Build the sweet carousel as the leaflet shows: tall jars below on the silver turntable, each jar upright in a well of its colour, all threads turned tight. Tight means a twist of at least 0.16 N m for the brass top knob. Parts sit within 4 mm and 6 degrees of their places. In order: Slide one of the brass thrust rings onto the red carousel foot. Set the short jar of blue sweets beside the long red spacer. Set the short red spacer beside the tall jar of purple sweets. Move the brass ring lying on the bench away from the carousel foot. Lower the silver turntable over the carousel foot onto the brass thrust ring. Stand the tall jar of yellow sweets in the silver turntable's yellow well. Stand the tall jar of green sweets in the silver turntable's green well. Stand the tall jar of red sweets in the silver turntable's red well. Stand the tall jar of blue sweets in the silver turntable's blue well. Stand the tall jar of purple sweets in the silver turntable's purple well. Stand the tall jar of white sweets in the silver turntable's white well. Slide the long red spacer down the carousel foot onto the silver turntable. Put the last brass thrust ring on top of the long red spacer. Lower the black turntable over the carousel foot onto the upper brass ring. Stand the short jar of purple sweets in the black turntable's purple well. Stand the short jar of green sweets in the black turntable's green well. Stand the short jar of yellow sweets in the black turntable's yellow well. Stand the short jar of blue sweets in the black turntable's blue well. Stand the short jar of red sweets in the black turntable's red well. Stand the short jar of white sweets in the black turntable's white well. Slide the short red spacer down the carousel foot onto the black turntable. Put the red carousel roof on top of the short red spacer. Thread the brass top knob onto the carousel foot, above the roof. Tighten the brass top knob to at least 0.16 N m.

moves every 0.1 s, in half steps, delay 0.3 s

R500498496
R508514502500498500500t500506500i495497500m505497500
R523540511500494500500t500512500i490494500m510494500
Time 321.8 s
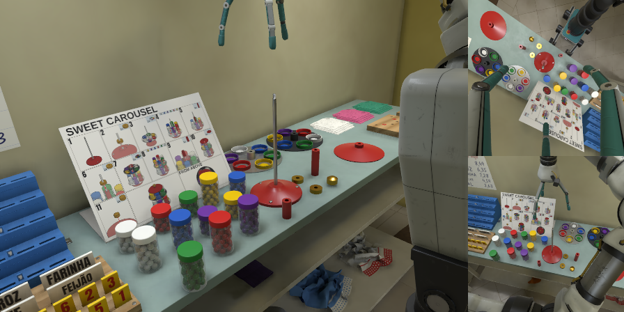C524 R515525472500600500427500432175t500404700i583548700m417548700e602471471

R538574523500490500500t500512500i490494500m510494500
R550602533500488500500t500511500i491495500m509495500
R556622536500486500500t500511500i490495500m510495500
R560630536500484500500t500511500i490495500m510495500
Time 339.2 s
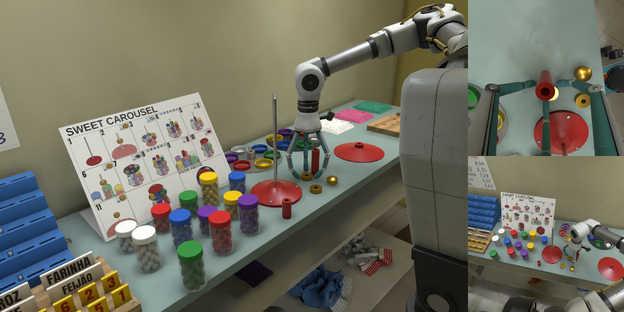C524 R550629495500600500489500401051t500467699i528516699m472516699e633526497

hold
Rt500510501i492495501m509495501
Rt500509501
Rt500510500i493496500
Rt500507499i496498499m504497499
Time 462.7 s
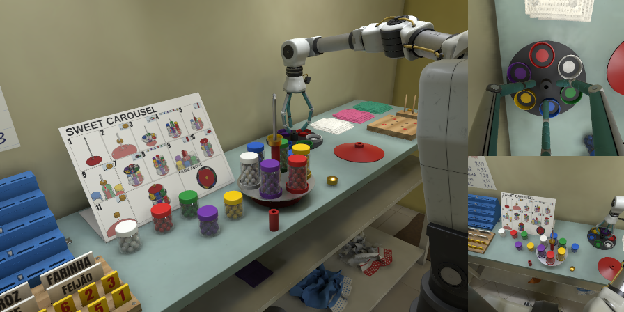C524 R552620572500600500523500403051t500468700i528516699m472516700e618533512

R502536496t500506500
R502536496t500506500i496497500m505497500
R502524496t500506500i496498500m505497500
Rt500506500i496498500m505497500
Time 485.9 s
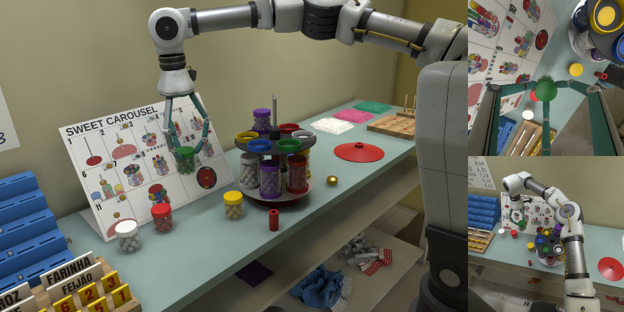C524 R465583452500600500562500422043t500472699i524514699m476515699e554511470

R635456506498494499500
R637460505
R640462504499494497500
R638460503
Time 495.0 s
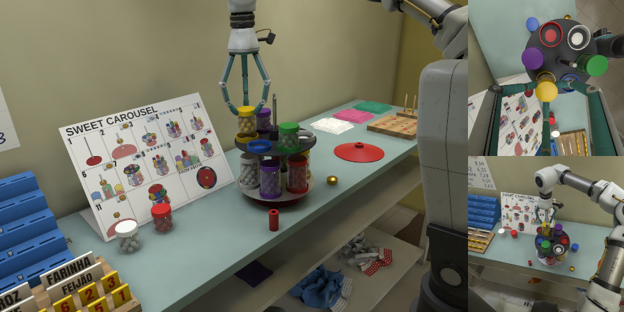C524 R505568475500600500497500400043t500474699i524514699m475515699e592494493

R498514499500498500500
R498522499
R498524499
R501524498
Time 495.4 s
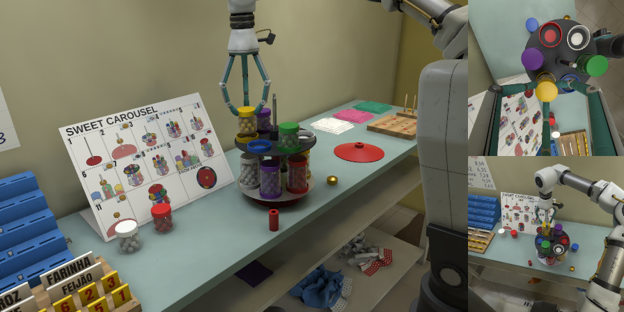C524 R505569475500600500496500400043t500474699i524514699m475515699e592494493

R501522498t500515496i479489493m522487492
R499516497
R499508497
hold
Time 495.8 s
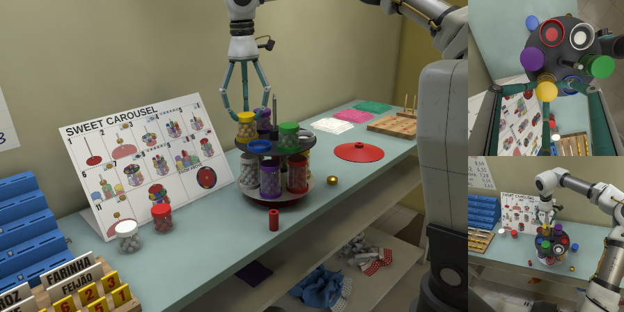C524 R505573475500600500497500400043t500474699i524514699m475515699e592496494

hold
Rt500511497i484491495m516490495
R502498496502502501500t500504499i494497499m506497499
Rt500499500i501500500m499500500
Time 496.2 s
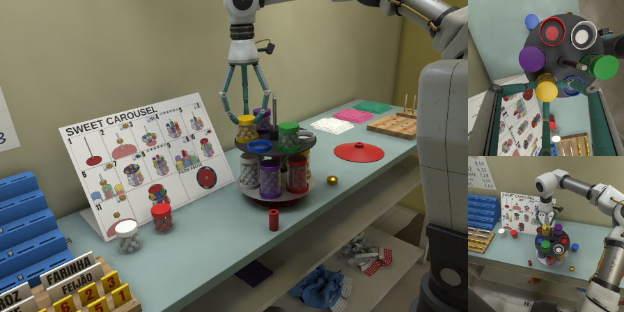C524 R505575475500600500497500400042t500474699i524514699m475515699e592497494

R502492496500500500500t500499500i501501500m499501500
R501466498t500498500i502501500m499501500
R499434502500500500500t500498500i502501500m499501500
R500408520502502501500t500494500i505503500m496502500
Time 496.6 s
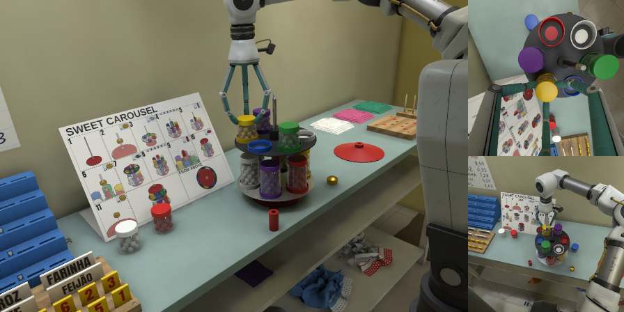C524 R505575475500600500496500400046t500472699i525515699m473516699e592497494

R503406543502506501500t500490500i507504500m493504500
R512436579500512500500m494503500
R523474604500516500500i504502500
R552504605500518500500
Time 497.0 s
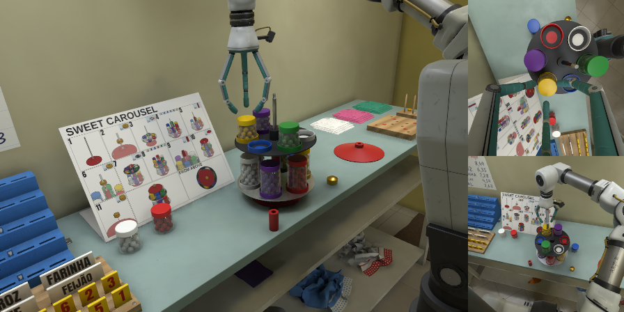C524 R505565477500600500496500400053t500468699i529517699m471517699e593494493

R580520593500520500500t500499501
R606526576501520498500e603514538
R618528564501518498500
R621534557501518498500
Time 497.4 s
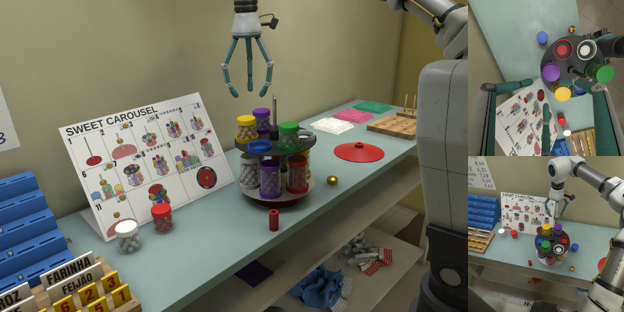C524 R509561492499600500488500401065t500461699i534520699m466520699e597494495

R617542553500518500500
R601560544500516500500
R583580534500512500500
R556598522501508498500
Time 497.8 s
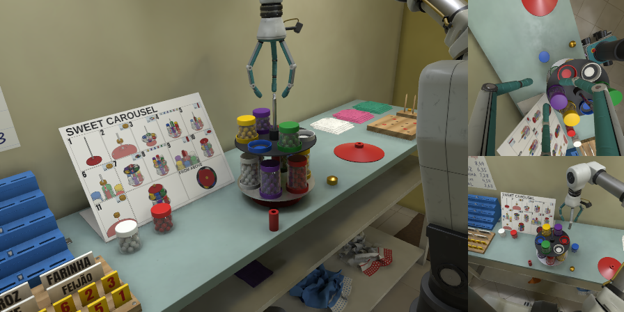C524 R527566503500600500478500402066t500460700i534520699m466520699e614496501

R534608512e527544518
R515612505e513542516
R507614499
R503614499
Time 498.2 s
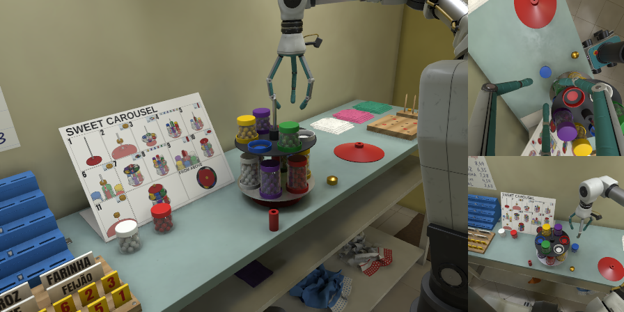C524 R540579509500600500472500404066t500460700i534520699m466520699e629502505

R501612498
R499604497
R500590496
R500562496
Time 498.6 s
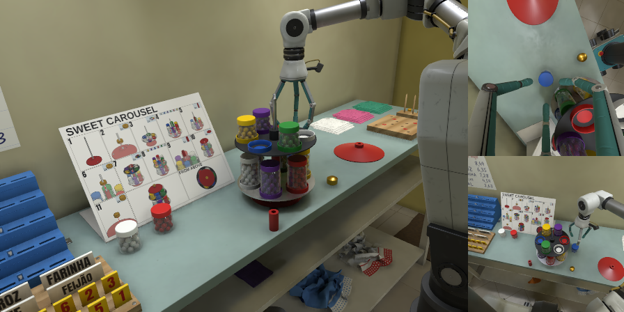C524 R542597510500600500471500404066t500460700i534520699m466520699e629509507

hold
hold
hold
hold
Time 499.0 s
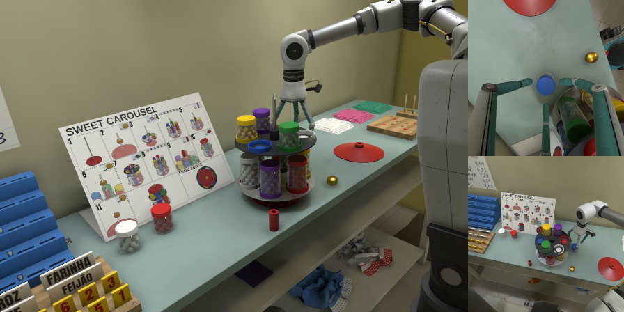C524 R541611510500600500471500404066t500460700i534520699m466520699e628515509

R499512497t500503500i498499500m502499500
R499526497t500506500i496498500m504497500
R499534497499500502500
R499534497t500506500i496497500m504497500e498514504
R499524497t500506500i496497500m504498500
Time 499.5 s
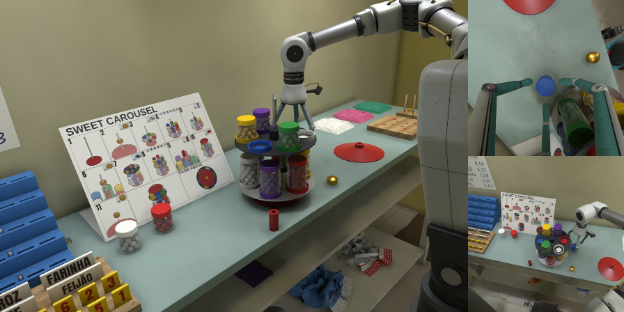C524 R541612510500600500471500404065t500461700i534520699m466520699e627516510

Rt500506500i496497500m504498500
Rt500506500i496498500m504498500
Rt500506500i496498500m504498500
Rt500502500i499500500m501500500
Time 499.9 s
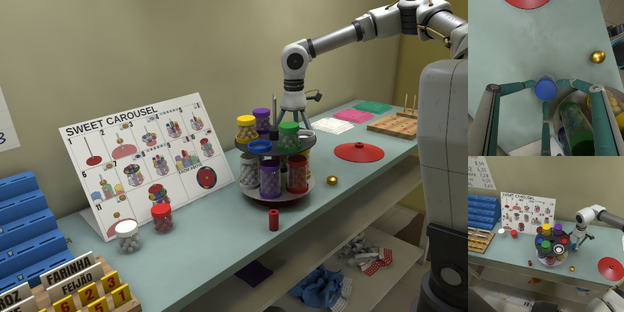C524 R541617509499600500471500404052t500469700i529516699m471516699e627518510

Rt500507498i492495498m509495498
Rt500513496i484490495m517490495
Rt500517494i478486493m522487493
R501492498
R501460498
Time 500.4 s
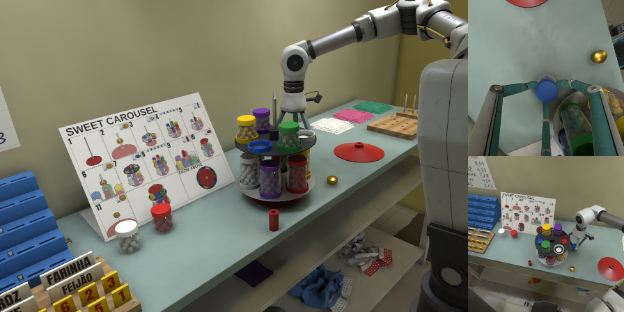C524 R541618509499600500471500404046t500473700i526516700m474516700e627518510

R499422497t500515496i478487493m521487493
R499384497
R500362496
R500350496e514442482
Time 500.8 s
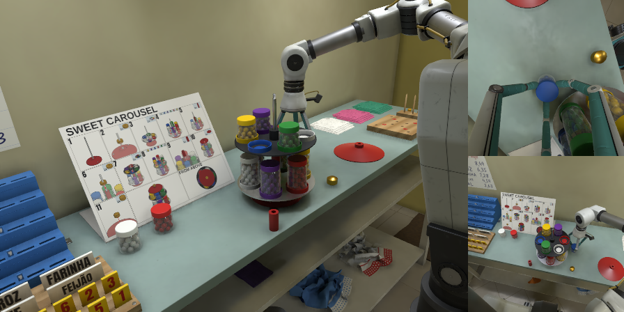C524 R541617510499600500471500404043t500475699i526515699m475515699e627518510

R500346496
R500344496
R498344495
R495346491
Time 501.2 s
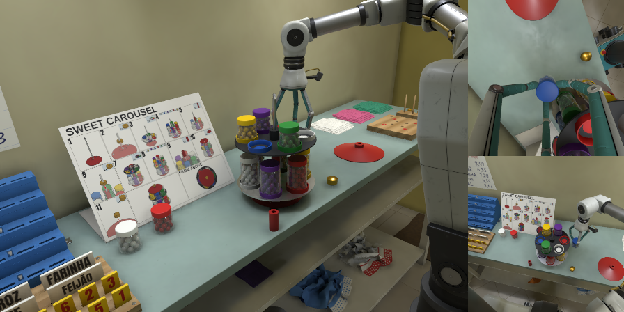C524 R541598510499600500471500404043t500475699i525515699m475515699e630510508

R487348486
R469362467501498498500e464442472
R448380445e442442468
R423410421501496498500e420448468
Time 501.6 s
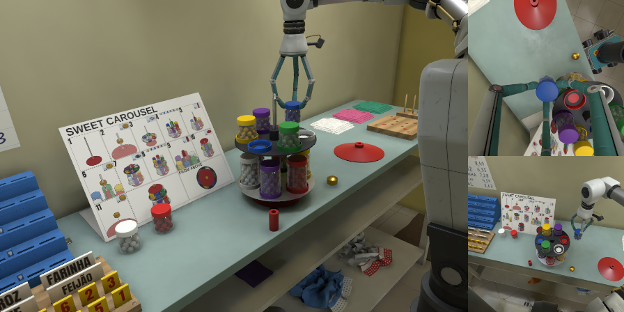C524 R541574509499600500471500404043t500475699i525515699m475515699e630501505

R406436405500494500500e407460468
R397456396500494500500e399470467
R394468393500494500500e395472461
R399472386500494500500
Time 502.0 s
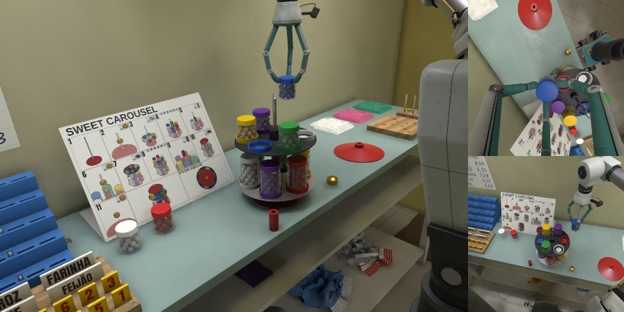C524 R534555503500600500472500404043t500475699i525515699m475515699e623492500

R410472380500494500500
R436472370500494500500
R466480363500494500500
R492508372
